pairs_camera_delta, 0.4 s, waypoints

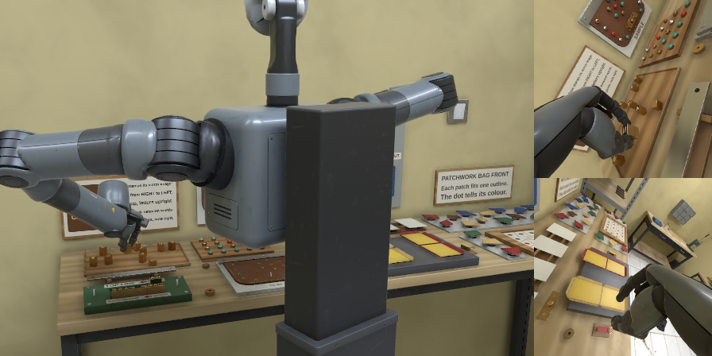R 219 21 1626, -1 98 21, 100 1 -3, 12, tips 16 26 123, 25 66 125, 6 44 75, -13 40 67. L -381 178 1535, -26 86 43, -22 38 -90, 4, tips 16 -31 123, 25 -59 125, 6 -44 64, -13 -41 57. Base. Camera 578, 0 -98 -21

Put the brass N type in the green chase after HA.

R: position x=+0 y=+1 z=+1 grip=+1 thumb thumb_x=+0 thumb_y=+0 thumb_z=+0 index index_x=+0 index_y=+1 index_z=+0 middle middle_x=+0 middle_y=+0 middle_z=+0 ring ring_x=+0 ring_y=+0 ring_z=+0 | L: position x=+45 y=+20 z=-80 rotation rx=+3.6 ry=-32.7 rz=-8.0 grip=-4 thumb thumb_x=+2 thumb_y=-10 thumb_z=-2 index index_x=-1 index_y=+9 index_z=-3 middle middle_x=+0 middle_y=-1 middle_z=-1 ring ring_x=+0 ring_y=+0 ring_z=+0 | base forward=+0 left=+0 turn_left=+0.0
